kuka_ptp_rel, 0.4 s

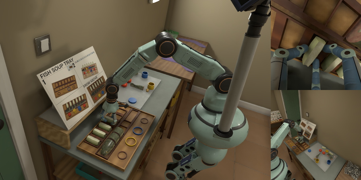R joints -25 53 83 -5 37 -60, 507 251 34, 1 0 -100, 2 100 1, 38, tips 0 -29 146, 23 13 146, -22 13 146. Torso joints 291. Base. Camera 90 1057 885, 27 -78 -56, -91 -40 11

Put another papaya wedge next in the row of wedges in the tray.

PTP_REL {A1 0.01, A2 0.05, A3 -0.05, A4 0.00, A5 0.00, A6 -0.01}
GRIP(49.5)
SET_thumb({thumb_x 0.0, thumb_y -10.3, thumb_z 1.4})
SET_index({index_x 6.1, index_y 5.9, index_z 1.1})
SET_middle({middle_x -7.1, middle_y 6.0, middle_z 1.2})
